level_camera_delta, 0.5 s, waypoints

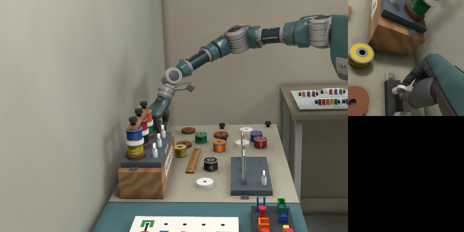R -83 564 1594, -1 100 0, -60 -1 -80, 0, tips 15 37 124, 16 53 125, 7 43 74, -9 41 66, -21 39 59. Base. Camera 620, -2 30 95, 100 6 0

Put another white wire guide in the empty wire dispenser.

R520470480501500500500t501511497i502491496m500500495r499500495l501500497 B500500500
